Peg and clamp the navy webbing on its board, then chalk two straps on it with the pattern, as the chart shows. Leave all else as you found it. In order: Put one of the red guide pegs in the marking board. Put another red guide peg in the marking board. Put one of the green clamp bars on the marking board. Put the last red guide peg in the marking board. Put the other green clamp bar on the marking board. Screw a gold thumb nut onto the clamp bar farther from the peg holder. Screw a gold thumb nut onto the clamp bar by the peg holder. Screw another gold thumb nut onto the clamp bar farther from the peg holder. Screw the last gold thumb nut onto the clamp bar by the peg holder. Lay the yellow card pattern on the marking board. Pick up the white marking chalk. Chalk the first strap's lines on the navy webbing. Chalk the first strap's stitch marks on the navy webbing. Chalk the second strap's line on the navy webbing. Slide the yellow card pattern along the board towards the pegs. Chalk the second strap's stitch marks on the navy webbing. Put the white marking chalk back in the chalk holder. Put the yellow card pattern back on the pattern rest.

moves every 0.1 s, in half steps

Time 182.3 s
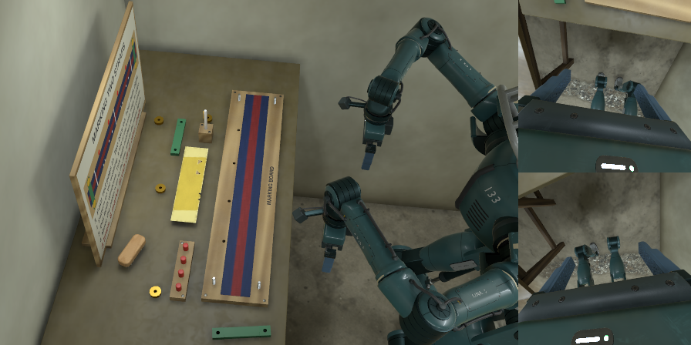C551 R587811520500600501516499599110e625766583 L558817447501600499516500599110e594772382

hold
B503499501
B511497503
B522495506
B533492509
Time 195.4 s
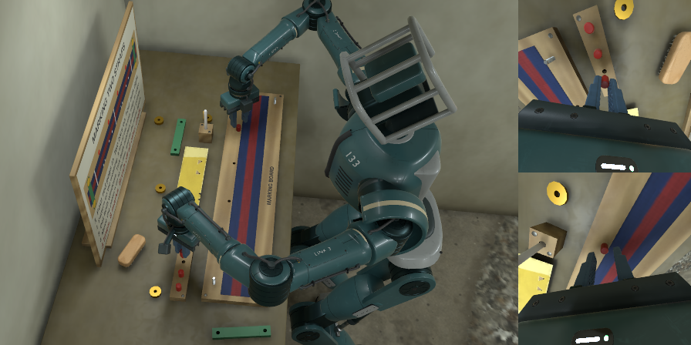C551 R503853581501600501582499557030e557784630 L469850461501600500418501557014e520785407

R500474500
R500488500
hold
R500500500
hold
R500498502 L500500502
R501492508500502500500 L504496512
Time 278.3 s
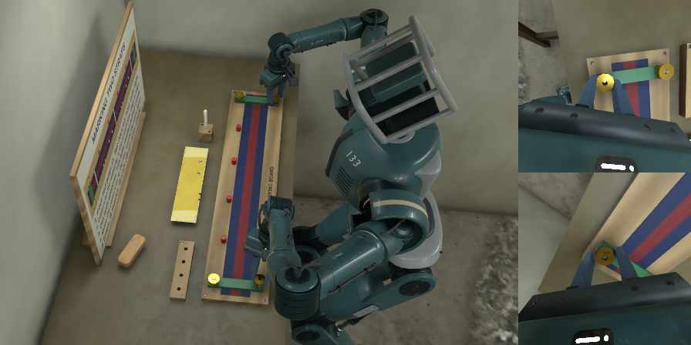C551 R532857612501600500428501430038e602798635 L520853444485592464409501541027e532773394

R500500500500492500500
R498500500500454500500 L500514500
R498500500500414500500 L500508500
R498498498500392500500e498498500 L500500500
R500498498500386500500 L500490500
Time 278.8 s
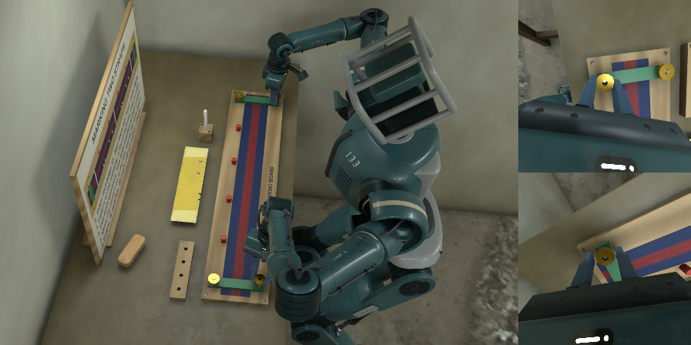C551 R532857612501600500471500404038e602798636 L520853444486593465409502541027e533773394

R500498500500384500500 L500484500
R500500500500392500500e500500500 L500484500
R500502500498432500500
R500502500498474500500
hold
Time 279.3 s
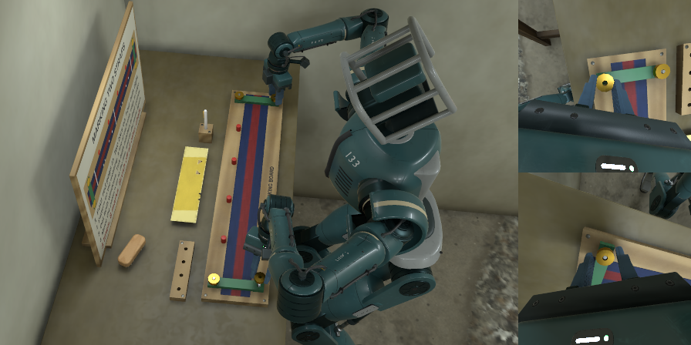C551 R532857612501600499542499409038e602798635 L520850444486593466409501541027e534772393

R500500500
R500500500500492500500
R500500500500454500500 L500502500
R500500500500414500500 L500506500
R500500500500392500500e498500500 L500510500
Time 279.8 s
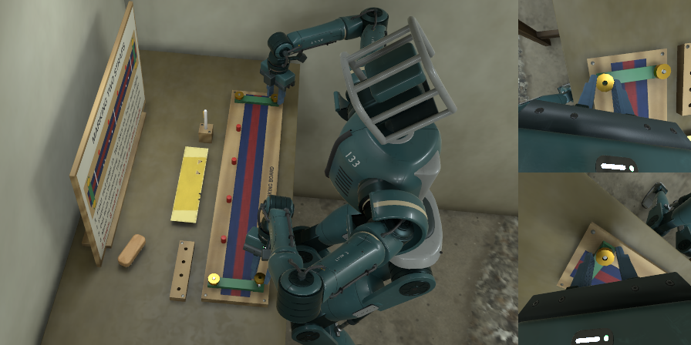C551 R532857612501600500574499433038e602797636 L519851444486593466409501541027e534772393

R500500500500386500500 L500512502
R500500500500384500500 L500512502
R500500500500386500500e500502500 L500514500
R500500500500384502500 L500514500
R500502500498392500500 L500518500
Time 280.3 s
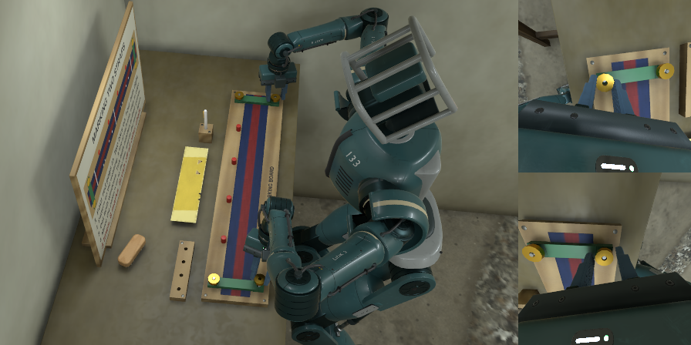C551 R532856612501600500598499519038e602797636 L520853444485593465409501541027e532774394

R500502500500432500500
R498500498500472500500
hold
hold
R498500500
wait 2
R496500499
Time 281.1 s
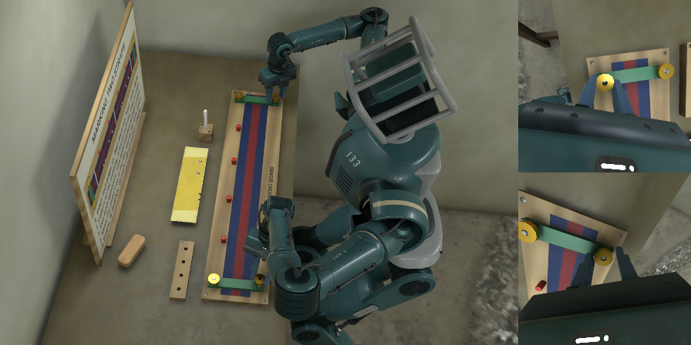C551 R532857612501600500588499548038e602797636 L519853444485592464409501541027e532774394

hold
hold
hold
R498500498500456500500 L500514498
R498500498500410500500e500502500 L500508498
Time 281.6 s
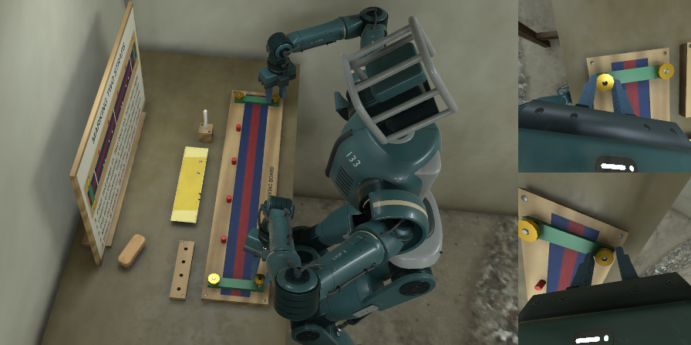C551 R531857612501600500582499557038e601797636 L519853444485592464409501541027e532774394

R498500498500386500500 L500500500
R500498500500386500500 L500490500
R500498500500386500500e500500500 L500484500
R500500500500392500500 L500484500
R500500500500430500500
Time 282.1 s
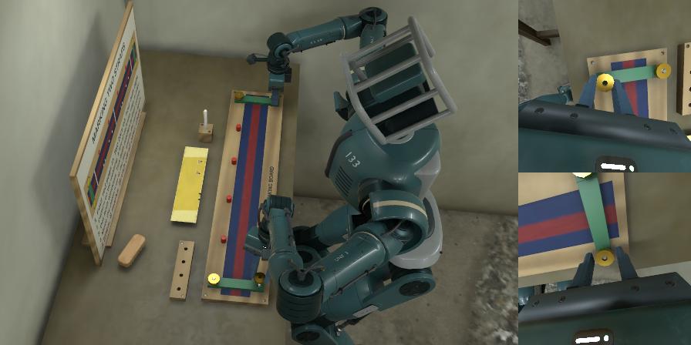C551 R531856611501600500505500600038e601797636 L519851444486593466409501541027e534773393

R500502500500472500500
hold
hold
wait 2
R502500500
hold
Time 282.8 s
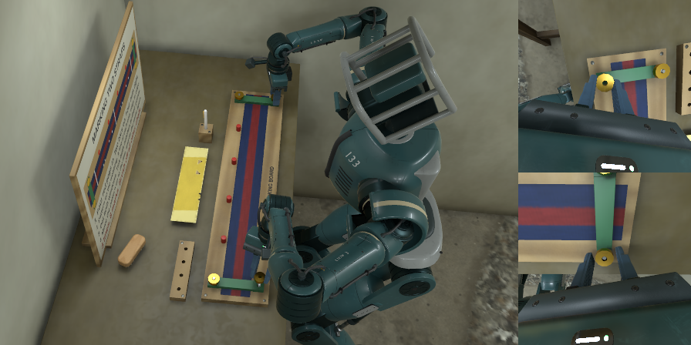C551 R531857611502600500484500599038e601797636 L519850444486593466409501541027e534772393

R502500500
hold
hold
R500500500500498500479 L499502496
R500500500500504500500 L499506494
R500500500500542500500 L501508496
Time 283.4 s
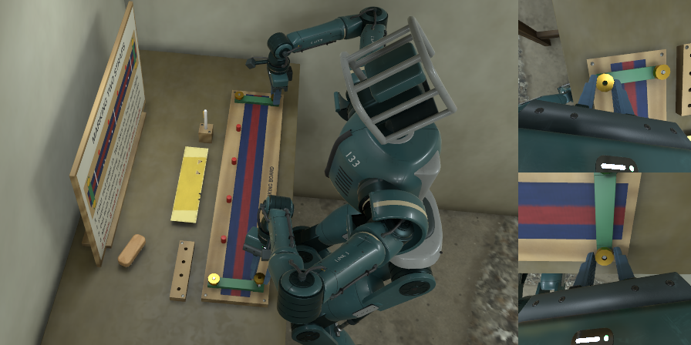C551 R532857611502600500485500599028e601797636 L519851443486593466409501541027e534773392

R500502502500586500500 L502508500
R500502500500612500500e502506500 L500508500e497498505
R500502502502614500500 L500510500
R500500502502614500500 L500510500
R500500502502616500500 L500512500
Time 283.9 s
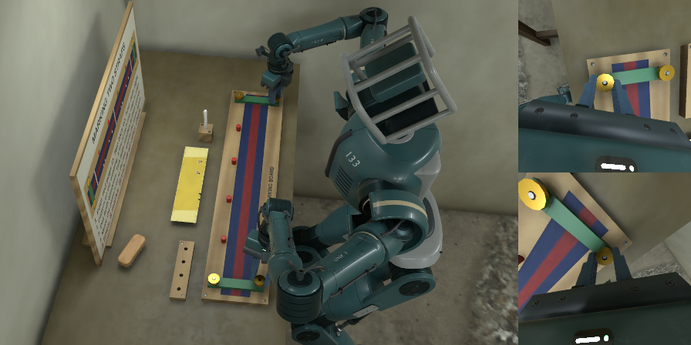C551 R532857611501600500568499573027e601797636 L519853443486593466409501541027e533773393

R500500502502616500500e502506500 L500514500
R500500502502608500500 L500514500
R500500502502570500500
R500500502502528500500
hold
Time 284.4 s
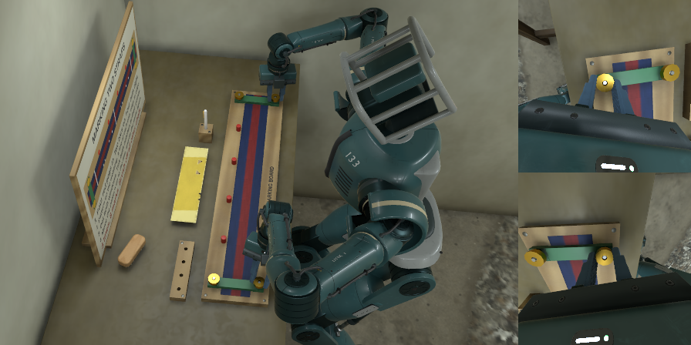C551 R532857611501600500600499510027e602797636 L519856443486593466409501541027e533775393

hold
R500500502500544500500 L502500500500500500514
R500500502500590498500
R500500502500614498500e500504500
R500500502500614498500 L498500500502500498500
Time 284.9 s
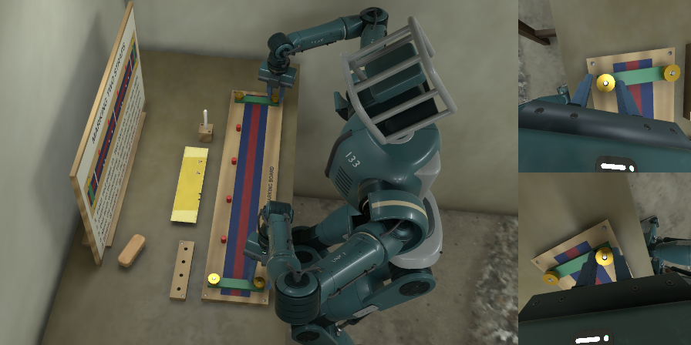C551 R532857611501600500592499460027e602797636 L520856443486593466409501541041e533775393

R500500502502616498500 L498500500511500494500
R500500502502614498500e498504500 L498500500525498490500
R500500502500614498500 L500502500530498487500
R500500502500616500500 L500502502532500485500
R500500502500616498500 L500502502532500485500
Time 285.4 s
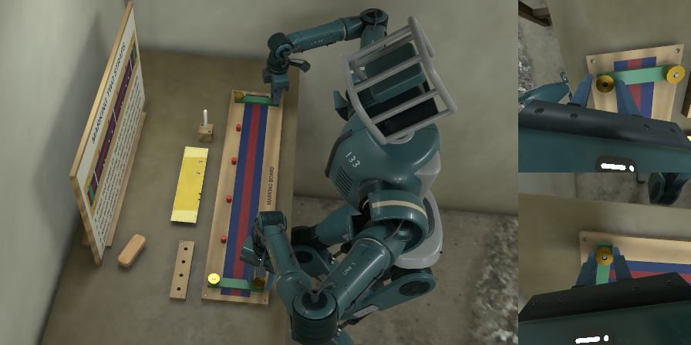C551 R532857611501600500513500401027e602798636 L520856443495599485409502541041e543778383

R500500502500616498500e500502500 L500500500530500487476
R500500502502616498500 L500500500519500493500
R500500502502616500500
R500500502502614500500e502506500
R500500502502616498500 L500500502500508500500
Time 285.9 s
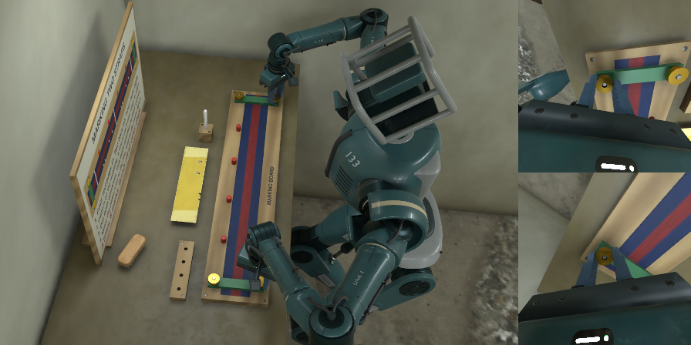C551 R532857611501600500422501438027e602798635 L519856443501600500409501541027e549781378

R500500502502616498500 L502500502502544498500e500496500
R500500502502616498500 L502500502502584498500
R500500502502614498500e496500501 L502500502500606500500
R500500502502616498500 L502500502500614500500
R500498502502614498500 L502500502500612498500e498496500
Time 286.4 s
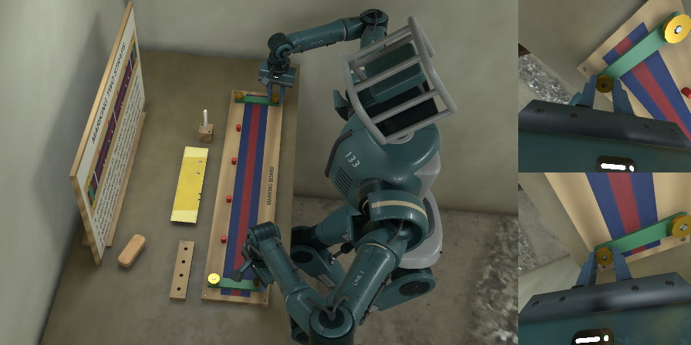C551 R532857611501600500406501535027e602799635 L519856444501600500456501590027e550781378

R500500502500606498511e500506500 L502500502500612498500
R500500500500568500500 L502500500500612498500
R500500500500522500500 L502500500500614498500e500498500
R500500500502458500500 L502500500500612498500
R500502500500412500500 L502500500500614498500
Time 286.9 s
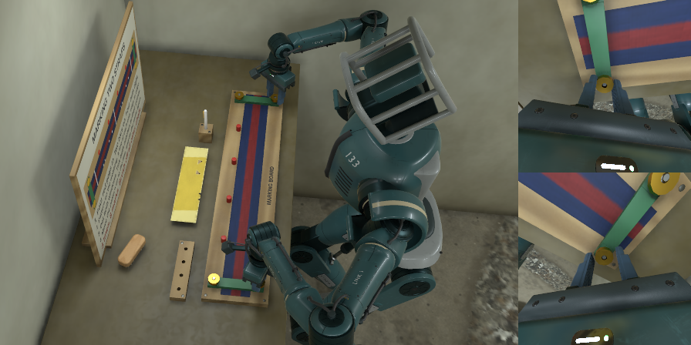C551 R532857611501600500432500574038e602799635 L519856444501600500543500590027e549781378

R500502498500388500500 L502500500500614498500e500500498
R500500500500386500500 L502500500500612500500
R500498500500386500500e502502502 L502500500500610500500e500494500
R502500500500386500500 L502500500500612498500
R500500500500386500500 L502500500500610498500
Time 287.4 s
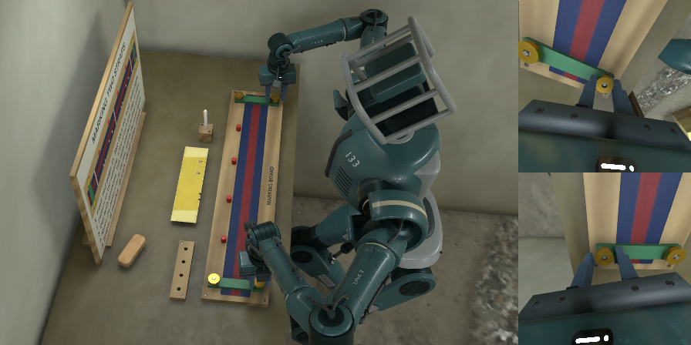C551 R532857611501600500403501474038e602799635 L520856444501600500600499502027e549780378

R500500500500386500500 L502500500500612498500
R500500500500384500500e498502498 L502500500500612498500e500494500
R500500500500384500500 L500500500500612498500
R500500500500384500500 L500500500500612498500
R500500500500386500500 L500500500502612498500
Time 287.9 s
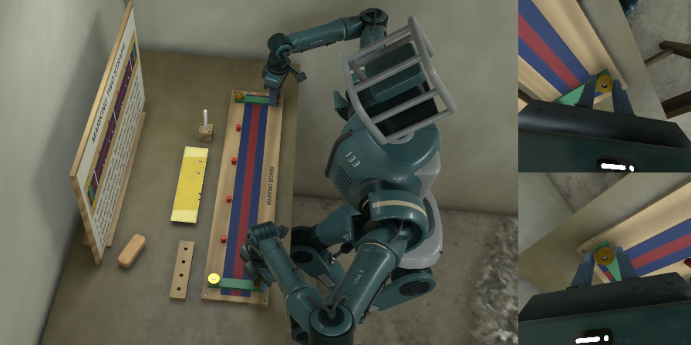C551 R532857611501600500463501407038e601798636 L520856444501600500564499423027e549781378

R500500500500388500500e502502500 L500500500500612498500e500496498
R500500500500386500500 L500500500500612500500
R500500500500386500500 L500500500500610500500
R500500500500384500500e502500502 L500500500500612500500e500496500
R500500500498384500500 L500500500502612500500
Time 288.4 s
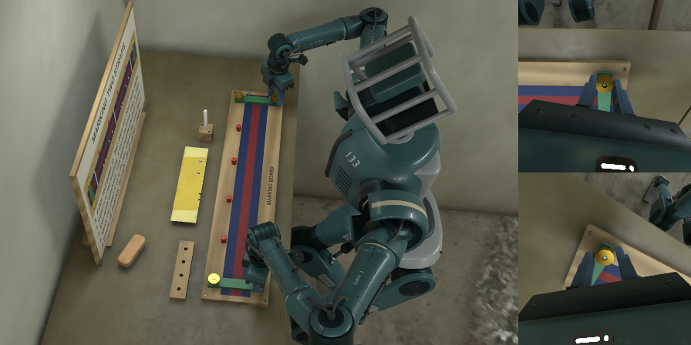C551 R532857611501600501559500419038e601797636 L520856444501600500471500404027e549781378

R500500500498384500500 L500500500500606500511
R500500500500384500500e502502500 L500500502500568500500
R500500500500386500500 L498500502500518500500
R500500500500386500500 L498502500502458500500
R500500500500384500500 L500502500500412500500e500498500
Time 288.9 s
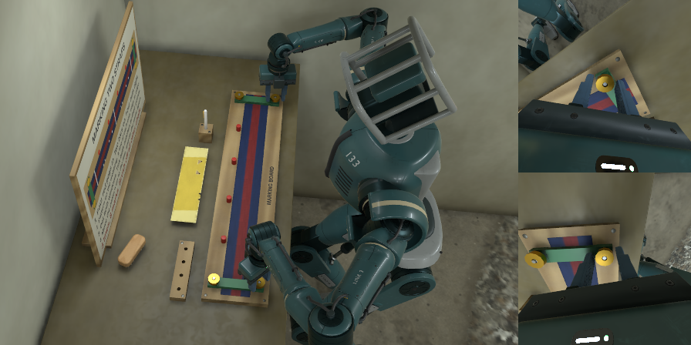C551 R532857612501600500600499509038e602797636 L519856444501600500425501434038e549781378

R500500498500386500500 L500500500500390500500
R500500500500384500500 L500498500500386500500
R500500500500384500500e500502500 L500500500500384500500e500498500
R500500500500386500500 L500500500500386500500
R500500500500384500500 L500500500500384500500
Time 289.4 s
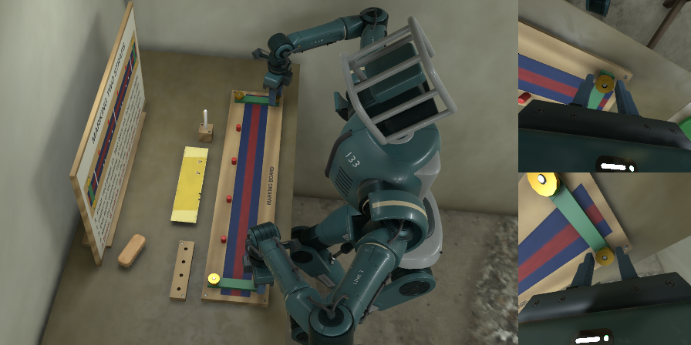C551 R532857611501600500544499590038e602797636 L520856444501600500513500401038e549780379

R500500500500394500479 L500500500500386500500e500500500
R500500500500428500500 L500500500500384500500
R500500500500470500500 L500500500500394500500
R500500500 L500500500500430500500
hold
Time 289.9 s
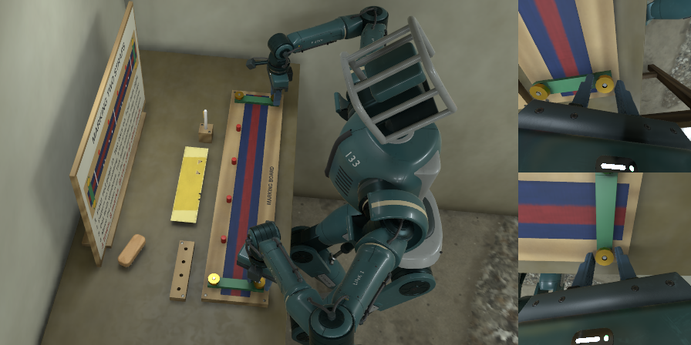C551 R532857611501600500483500598031e602796636 L519856444501600500591499458038e550781378

L500500500
hold
hold
hold
R500500500500546500500e500508500 L500500500498454500500e496492503
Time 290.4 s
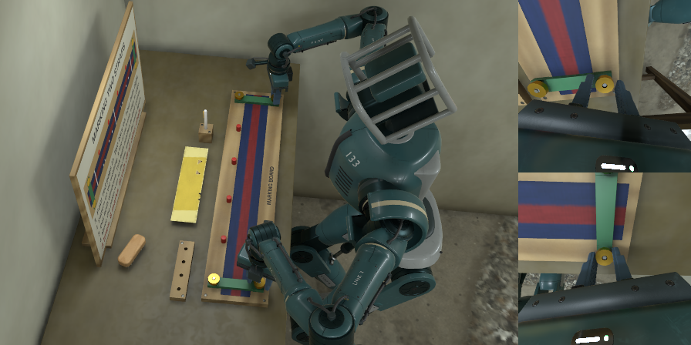C551 R532857611501600500485500599027e601796636 L520856444501600500592499462038e549781378

R500500502500592500500 L498500498498408500500
R500500502500614500500 L498500498500388500500
R500500502500614500500 L500500500500386500500e500498500
R500500502500616500500 L502500500500384500500
R500500502500616500500 L500500500500384500500
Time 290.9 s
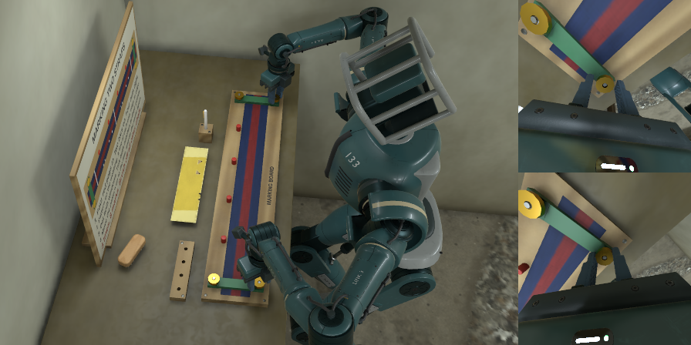C551 R532857611501600500568499573027e602797636 L519856444501600499587499548038e549781379

R500500502500616500500e498504500 L500500500500386500500e500500498
R500500502500616500500 L500500500500386500500
R500500502500614500500 L500500502500386500500
R500500502500614498500e498504500 L500500500500384500500e500498500
R500500502500616500500 L500500500498384500500
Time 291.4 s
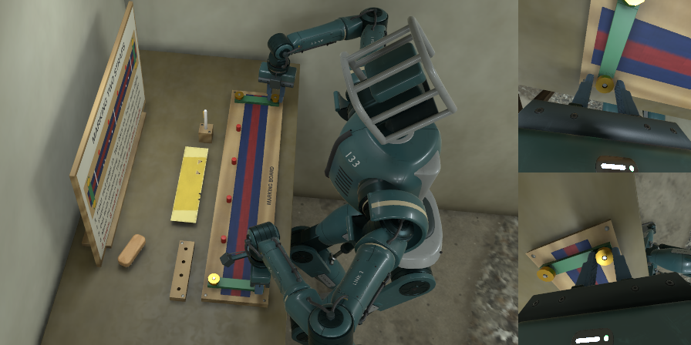C551 R532857611501600500595499470027e602797636 L519856444501600500493500600038e549781378

R500500502500616500500 L500498500498386502500
R500500502500616498500 L500500500500386502500e502500500
R500500502500616500500 L500500500500386502500
R500500502500616500500 L500500502500384500500
R500500502500614498500e500504500 L500500500500386500500e500500500
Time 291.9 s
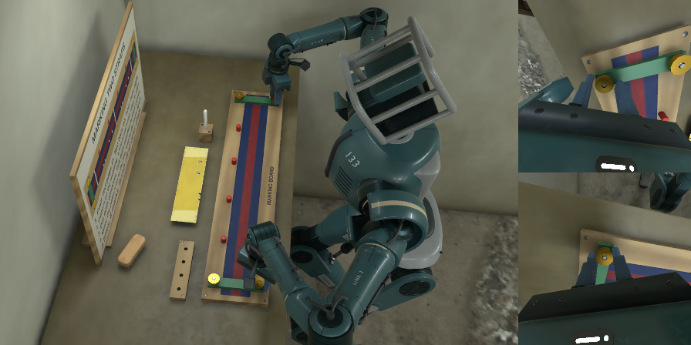C551 R532857611501600500533500406027e602797636 L519856444501600499417501555038e549781379

R500500502500614500500 L500500500500386500500
R500498502500614500500 L500500500500394502479
R500498502500616500500e502500500 L500500500500428500500
R500498502502618500500 L500500500500476500500
R500498502500616498500e500506500 L498498500500538500500
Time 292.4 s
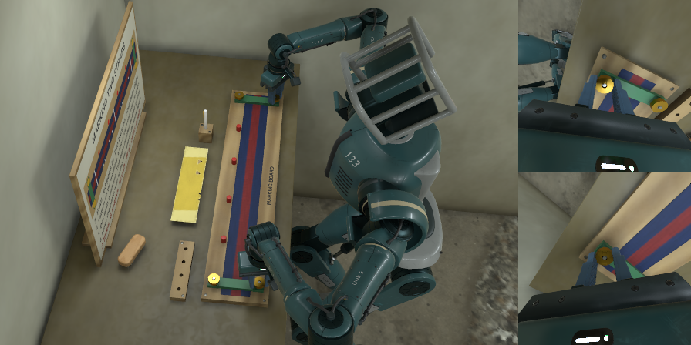C551 R532857611501600500429501430027e602798636 L520857443502600499401501490027e549782378

R500498502500614500500 L498498500500588500500e498492502
R500498502502616500500 L498498500500612500500
R500498502502616500500 L498498500500614500500
R500498502502616500500 L498498500502614500500
R500498502502616500500e498504500 L500498500502618500500e502496500
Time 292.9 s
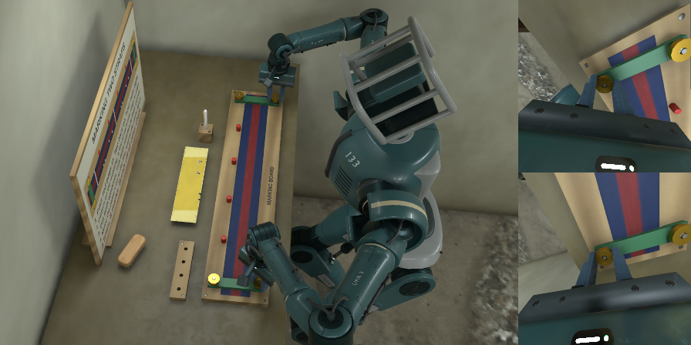C551 R532857611501600500403501525027e602798636 L519857444501600500436501577027e549782378

R500498502502614498500 L500498500500616500500
R500498502500608498511 L500498500500616500500
R500500502500568500500 L500498500500614498500
R500500500500520500500 L500498500500616498500e498496502
R500502498500458500500 L500498500500616498500
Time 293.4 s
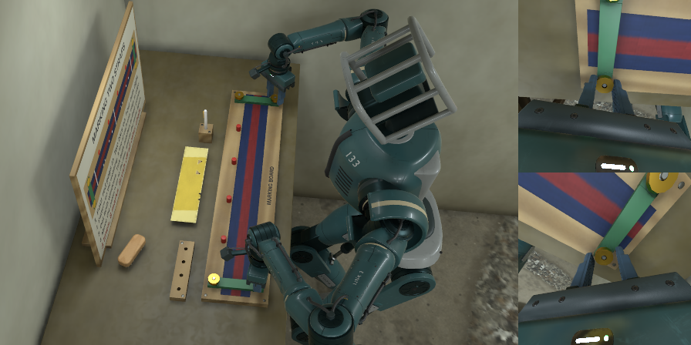C551 R532857612501600500434500575038e602799635 L519857444501600500523500597027e549781378

R500500500500412500500 L500498500500616500500
R500500500500390500500e500502500 L500498500500616500500e500496500
R502500500500384500500 L500498500500616498500
R500500500500386500500 L500498498500616498500
R502500500502386500500e498500500 L500498498500616500500e502498500
